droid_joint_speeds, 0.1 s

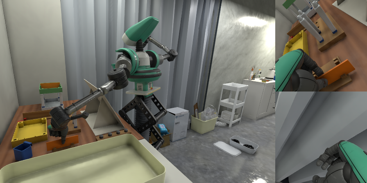R joints 80 120 -33 121 -79 90 -147, 289 -464 462, 1 0 -100, 91 -40 1, 20, tips 15 29 124, 21 65 126, 4 64 125, -12 65 121, -27 67 109. L joints 115 127 -124 49 136 -82 -113, 53 704 45, 10 -5 -99, -89 44 -11, 0, tips 15 -41 125, 16 -54 126, 6 -43 67, -9 -40 59, -21 -40 53. Torso joints 273. Base. Camera -577 1099 479, 47 -85 -25, -87 -50 4

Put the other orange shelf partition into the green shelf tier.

[0.00, 0.00, 0.00, 0.00, 0.00, 0.00, 0.00, 0.79, 0.000, 0.000, 0.000, 0.000, 0.000, 0.000, 0.000, 0.000, 0.000, 0.000, 0.000, 0.000, 0.000, 0.000, 0.000, -0.19, 0.05, 0.23, 0.17, -0.01, -0.03, 0.12, 1.00, 0.000, 0.000, 0.000, 0.000, 0.000, 0.000, 0.000, 0.000, 0.000, 0.000, 0.000, 0.000, 0.000, 0.000, 0.000, 0.000, 0.000, 0.000, 0.00]
